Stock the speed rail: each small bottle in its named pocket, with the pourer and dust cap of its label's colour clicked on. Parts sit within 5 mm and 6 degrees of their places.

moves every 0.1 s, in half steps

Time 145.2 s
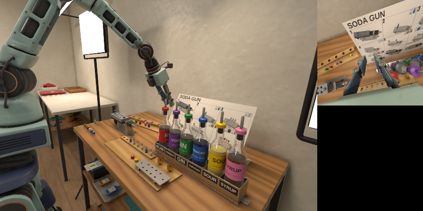C514 R515547452539587531563500423028e421435403

R471562584502486500500
R475568583500486500500
R480566578500486500500
R487562573500488500500
R491562567502490500500
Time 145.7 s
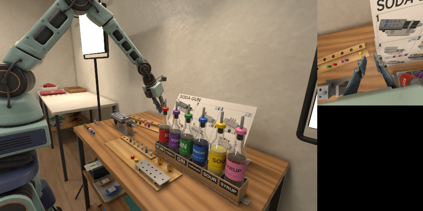C514 R508564474534587536573500431028e430444413

R493566570502490500500
R497572572500492500500
R499574573500492500500
R501564561500494498500
R501550545502494498500
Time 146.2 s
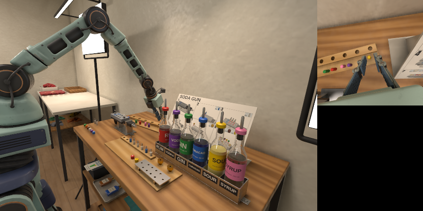C514 R508582491531587538577500437028e439459426

R500526524
hold
R500498500
hold
R500504500
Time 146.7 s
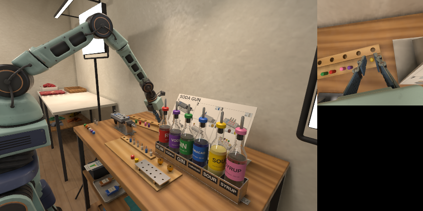C514 R508587496531586540579500438028e441462427

R500522500
R500542500
R500548500
R500540498
R500522498
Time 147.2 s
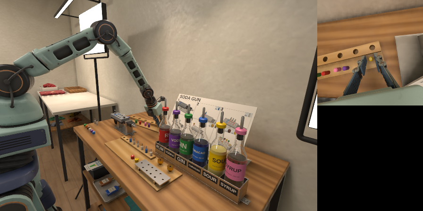C514 R508596496531587540579500438028e445468428

hold
hold
R498500500498500500472
hold
R500500502500500500500
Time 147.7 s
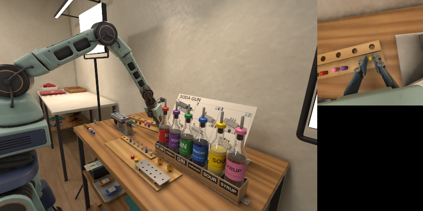C514 R507597496531587539579500438017e445468429

hold
hold
hold
hold
hold
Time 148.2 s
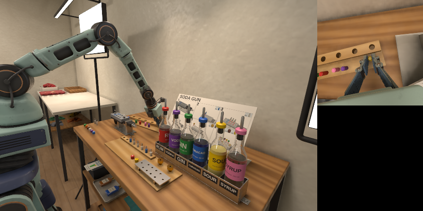C514 R508597496531587539579500438014e445468429

R499476496
R497448491
R494424473500502500500
R491416452500504500500
R494412434500506502500
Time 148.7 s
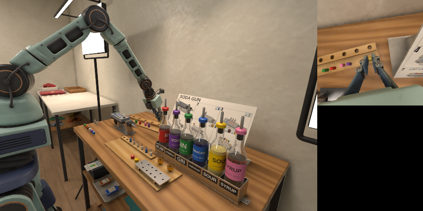C514 R506580488532586539577500437014e440457423

R497418427500508502500
R504424424500510502500
R512426421500510500500
R525430417498512500500e459456461
R533436418498514502500e466466472
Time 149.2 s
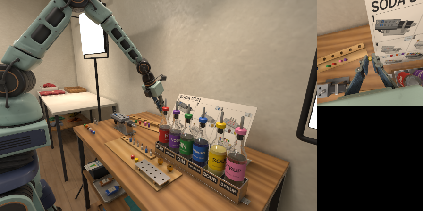C514 R509561469535586536572500430014e429441409

R543438418500516502500e474474472
R549442417500516500500
R553448417500516500500
R555450420500516500500
R557454420500516500500
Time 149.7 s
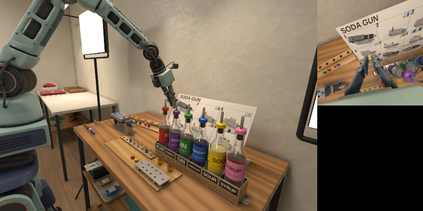C514 R522546447539587531561501420014e425437401

R560456416498516500500
R560458414498516500500
R558460414500516500500
R554462411500516498500
R551468409500516498500
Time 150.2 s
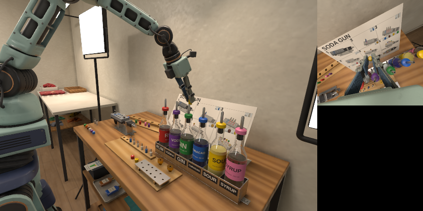C514 R537534423543587524548501412014e427437396

R549472406500516500500
R546476402500516500500
R542480401498516498500
R538484399498516498500
R534488400500516500500
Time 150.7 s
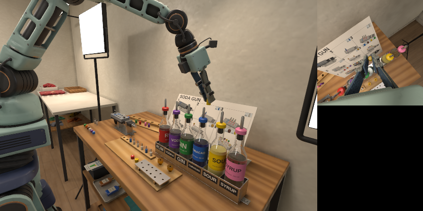C514 R550528394547587516533500406014e432441390

R532492402500514500500
R523494421500512498500
R515496444500508498500
R509498469498504500500
R505500483498502500500
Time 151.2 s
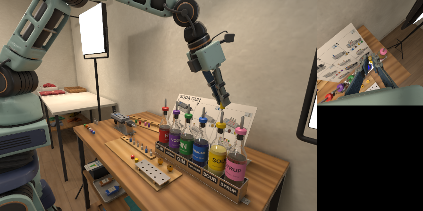C514 R555527378548587513526500403014e437444384

hold
hold
hold
hold
R500506502
R500512502
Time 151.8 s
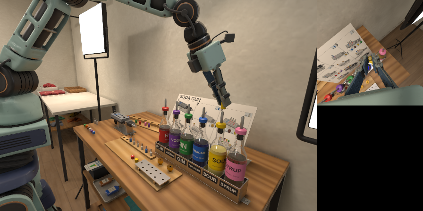C514 R555527377549586513525500403014e437444384

R500516502
R500516500
R498520500
R498524500
R500516500
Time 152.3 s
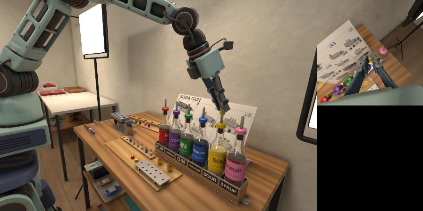C514 R554532378549586513526500403014e438445383

hold
R500500500
hold
R500502500
R500516500499500504500
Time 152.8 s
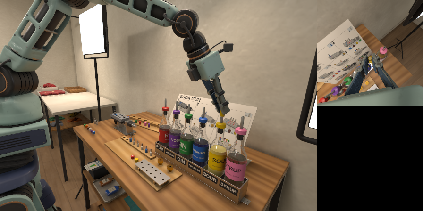C514 R555533378549586513525500403014e438445383

R500530500499500506500
R500536500499500506500
R498542500499500508500
R498542500
R498540500
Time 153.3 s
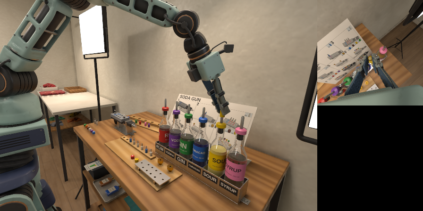C514 R555534377548587512525500403014e439447383

R498522500499500504500
R500502502502500500500
R500492500
R500488500
R500486500
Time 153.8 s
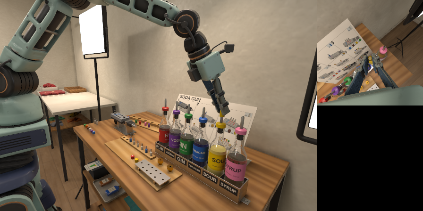C514 R555534378547587513525501403014e438446383

hold
hold
hold
hold
R498500500
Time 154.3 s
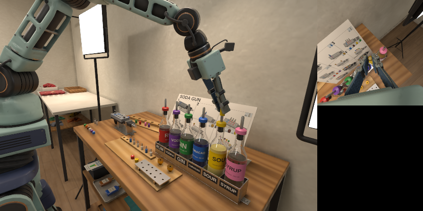C514 R555533377548587513525501403014e438446383

R498506500500500498526
hold
R498500500
hold
hold
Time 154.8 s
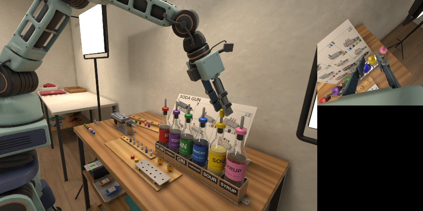C514 R555533377549586513525500403040e438445383

hold
hold
hold
R497478506
R493456517
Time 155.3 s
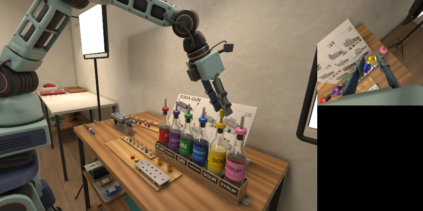C514 R554532378548587513525501403040e437445383

R481450542498498500500
R471466566498494500482
R464486589500490500500
R458506599500488502500
R456522600500488502500
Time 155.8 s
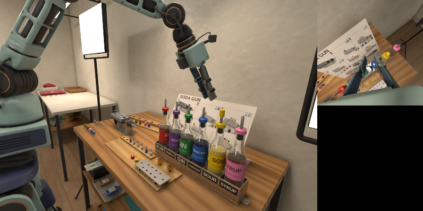C514 R546525396548587515531500405022e429438390

R454528598502488500500
R453534596502488500500
R455536594500488500500
R453542596500488502500
R451542594500488502500
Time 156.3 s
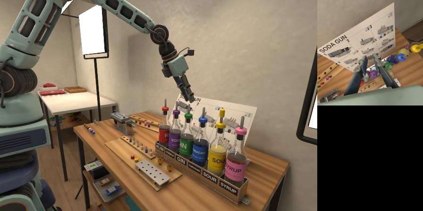C514 R534534423546587521541500409022e423435397

R451544592500488500500
R452544588500488500500
R450546587500488500500
R450548587502486500500
R450550589502486500500
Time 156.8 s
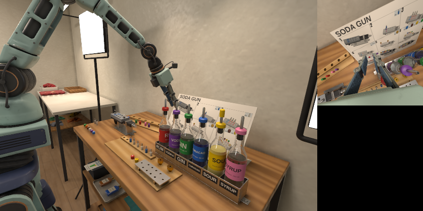C514 R520547447543586526552500414022e422436405

R452550586500488500500
R450552585500488502500
R450552587500486502500
R452552584500486500500
R452554586500488500500
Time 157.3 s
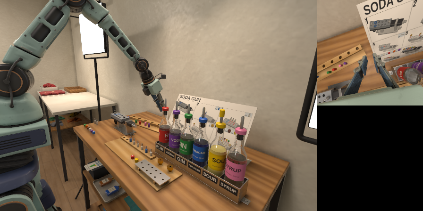C514 R508561470539587531562500421022e424440416

R450556587502488500500
R452554586502488500500
R452556584500488500500
R454556586500488500500
R456554584500488500500
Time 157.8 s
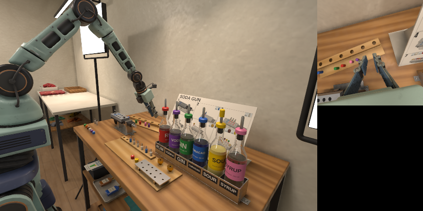C514 R495576494536587535570500429022e426449431

R455554578500490500500
R461546569502492500500
R471534554502494500500
R488516526
R495506507
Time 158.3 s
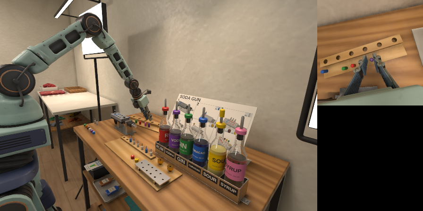C514 R486587510533587537574500433022e424458443

hold
hold
R502522498
R502546498
R502554500
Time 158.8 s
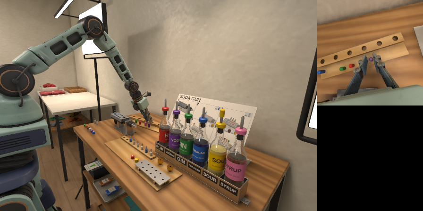C514 R486592509533587537574500433022e427461444

R502542500
R498524500
hold
R500500500
R500500498500500500478
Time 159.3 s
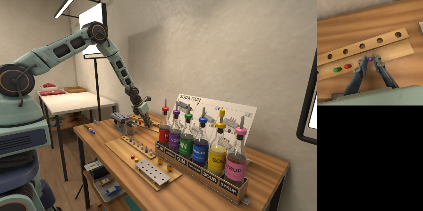C514 R486598509533587537574500433022e429465445

hold
hold
hold
hold
hold
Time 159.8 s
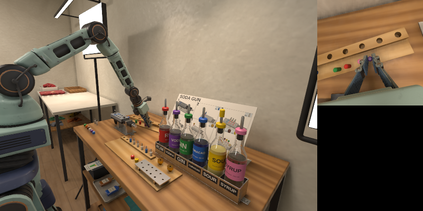C514 R486598509533587537574500433015e429465445

hold
hold
R500478500
R500456498
R507436483500502500500
R517428466500504500500
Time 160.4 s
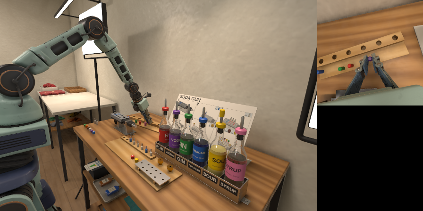C514 R487589508533586537574500433015e427459442

R529428444500508500500
R536432427500510500500
R539436419498512500500
R539438419498514500500
R539438419500514500500
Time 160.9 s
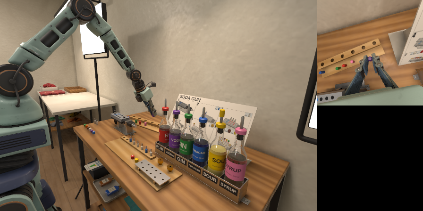C514 R496571489537586534567500426015e423446428

R539436419500514502500
R539436421500514502500e476468460
R539436421498514500500
R537438421498514500500
R539436419500514500500
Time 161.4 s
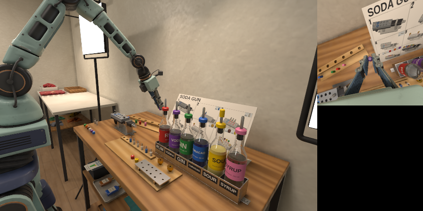C514 R506553467541587529557500418015e417436415

R539436419500514500500
R537434417500514500500
R535438416498516500500
R534442414498516500500
R532448410500516500500
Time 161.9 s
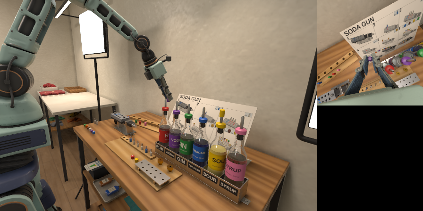C514 R516536445544587523545500411015e412431406

R527456405500516500500
R521466402500518500500
R517474405498516500500
R512486423498514500500
R508492447500510500500
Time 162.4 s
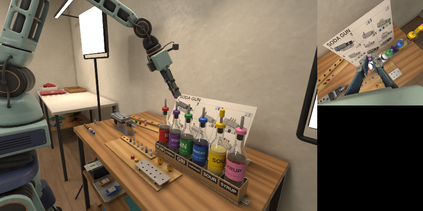C514 R521528420547587516532500405015e409429399

R505496470500506500500
R502498484
R501500494
hold
hold
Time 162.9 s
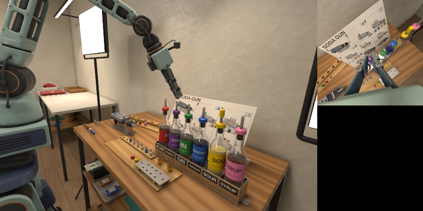C514 R522527415548587515529500404015e409429398

R500508502
R498514502
R498518502
R500518500
R500524500
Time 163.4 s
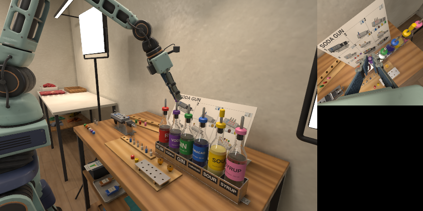C514 R522531416548587515529500404015e410429398

R500526500
R500518500
hold
hold
hold
R500516500500500502500
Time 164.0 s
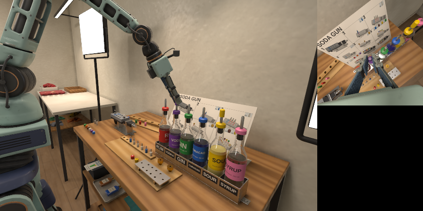C514 R522534416548587515529500404015e412430399

R500530500497500506500
R498538500
R498544500497500508500
R498544500
R500540500
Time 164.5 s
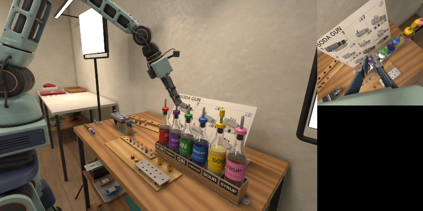C514 R521535416548587514529500404015e413430399

R500522500499500504500
R500504500500500500500
R500494500
R500488500500500500500
hold
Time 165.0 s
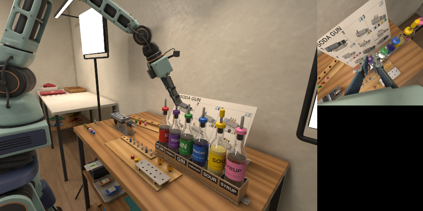C514 R521535416547587514529500404015e412430399

R500488498
hold
hold
hold
hold
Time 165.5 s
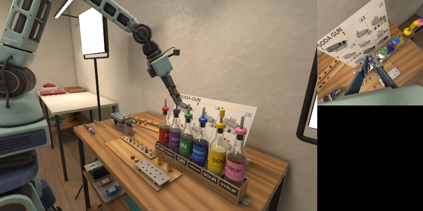C514 R522533416548587514529500404015e411430399

R498504500
R498508500500500500525
R500506500
hold
hold
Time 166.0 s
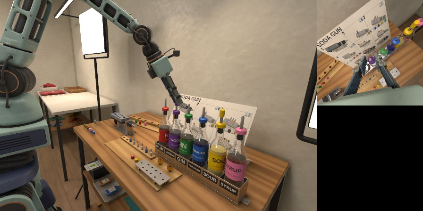C514 R522534416548587514529500404029e412430399

hold
hold
hold
hold
R499478504
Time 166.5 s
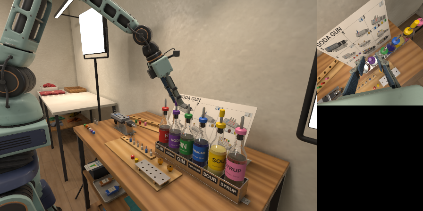C514 R522535416548587514529500404040e412430399

R496456512
R493452531500496500500
R488464553500490500488
R480488576500486500500
R472514591500484500500
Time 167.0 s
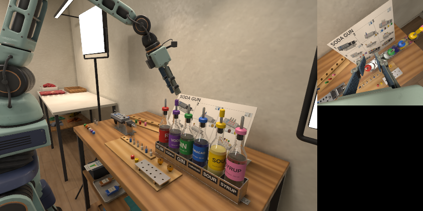C514 R520525424547587517534500406035e407428400

R465532596500482500500
R459540595500482500500
R456544590500482500500
R454548588500482500500
R454550584502482500500
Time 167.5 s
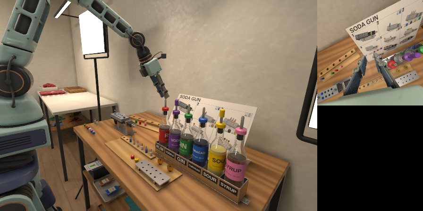C514 R508536451543587524550500413028e408430406

R452550584502482500500
R453550582500482500500
R452552584500484500500
R450554585500484500500
R451554581500482500500
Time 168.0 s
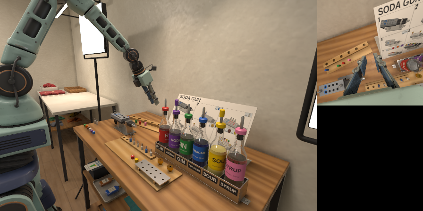C514 R495550474539587531563500422028e411433415

R449554581502482500500
R449552581502484500500
R451552579500484500500
R449552581500484500500
R451554581502484500500
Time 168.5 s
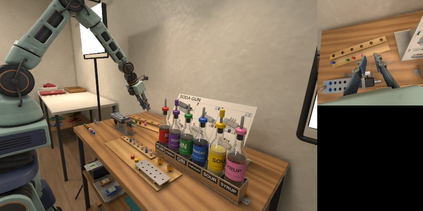C514 R482565496534587537574500433028e414441428

R451552581502484500500
R449554581500486500500
R449552581500486500500
R449554581502486500500
R454552576502486500500
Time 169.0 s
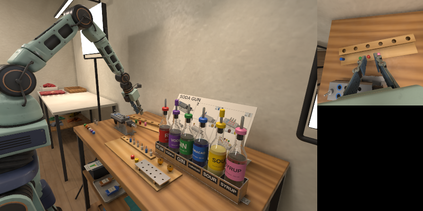C514 R468580518528587541583500444028e415452443

R458542564500488500500
R468530550500492500500
R484516526
hold
hold
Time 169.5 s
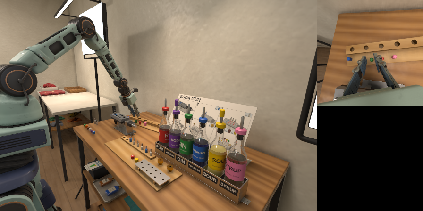C514 R461587529525587543586500449028e413459451

hold
R500522500
R502544500
R502552500
R500542500
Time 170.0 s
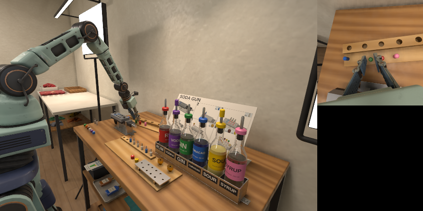C514 R462594529525587543586500449028e416463453

R500522500
hold
hold
R500500500500500500472
hold
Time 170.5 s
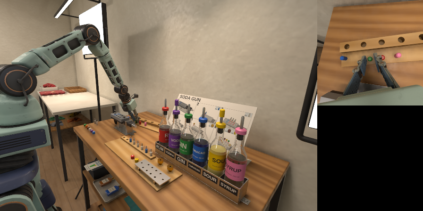C514 R462597529525587543586500449025e417465454

hold
hold
hold
hold
hold
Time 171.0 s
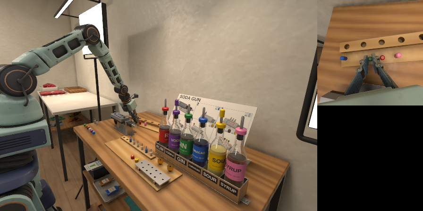C514 R462597529525587543586500449014e417465454

hold
R502476498
R505452491
R520434473500502500500
R536432453500506500500
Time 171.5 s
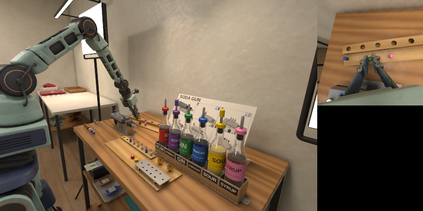C514 R463588526526587543586500448014e416459450

R550436437500510500500
R558440428500512500500
R560444424500512500500
R563448423500514502500
R565450421498514502500
